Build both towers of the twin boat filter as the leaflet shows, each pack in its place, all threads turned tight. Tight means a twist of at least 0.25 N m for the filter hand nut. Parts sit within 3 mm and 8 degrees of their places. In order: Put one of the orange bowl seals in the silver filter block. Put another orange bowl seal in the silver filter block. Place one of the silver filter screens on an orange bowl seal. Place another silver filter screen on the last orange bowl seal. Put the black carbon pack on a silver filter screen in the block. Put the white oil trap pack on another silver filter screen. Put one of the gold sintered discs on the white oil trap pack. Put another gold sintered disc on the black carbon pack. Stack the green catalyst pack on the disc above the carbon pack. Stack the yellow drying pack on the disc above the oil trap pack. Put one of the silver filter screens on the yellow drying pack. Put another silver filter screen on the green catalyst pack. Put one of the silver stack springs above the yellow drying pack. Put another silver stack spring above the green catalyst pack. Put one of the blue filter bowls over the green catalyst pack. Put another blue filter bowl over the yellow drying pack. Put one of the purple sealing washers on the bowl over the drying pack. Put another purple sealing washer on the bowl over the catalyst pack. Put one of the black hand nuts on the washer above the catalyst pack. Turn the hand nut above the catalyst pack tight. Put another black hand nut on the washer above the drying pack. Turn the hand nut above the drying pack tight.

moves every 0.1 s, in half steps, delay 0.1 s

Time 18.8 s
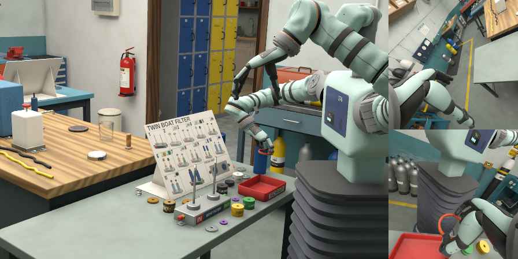C515 R573632677538590519544500410033t513509592i512570594m505538554e590591745 L538550517500600500600500508080t513510603i518411604m503410605e617544490

R467482460500518500500
R465484458500518500500
R464484460499518501500
R464486460499518501500
R464488463499518501500
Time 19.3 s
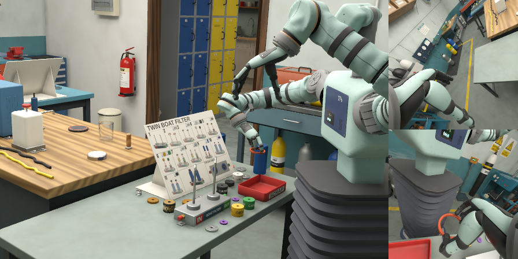C515 R563628665541590512528500404033t513509592i512570594m505538554e582593739 L537550517500600500600500508080t513510603i518411604m503410605e617544490

R464488463500518503500e475516474
R461490462500518503500
R458490462499518501500
R460490464500518500500t499510498m500500499
R460490464500520500500
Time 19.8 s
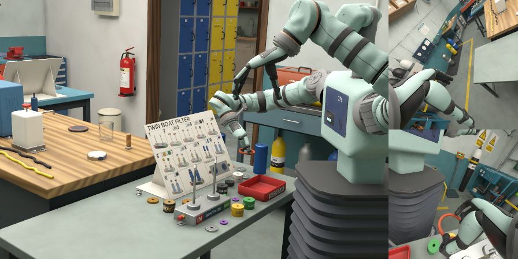C515 R552626654542590505512500401033t513509592i512570594m505538554e574596731 L538550517500600500600500508080t513510603i518411604m503410605e617544490

R458492465499518501500
R458492468499518501500
R457492469500518503500
R455494468500518503500
R454494469500518503500
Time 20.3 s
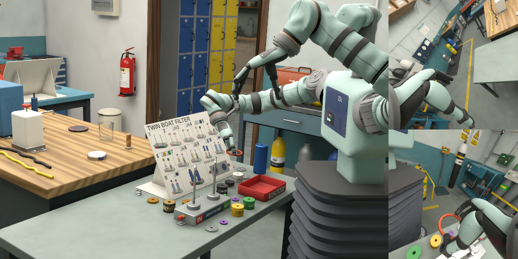C515 R540624644543590498495500400032t512509592i512571594m505538553e567597723 L538550517500600500600500508080t513510603i518411604m503410605e617544490

R454496472499518501500
R454498475499518501500
R452496476500518503500
R451498478501518501500
R451498478501520501500
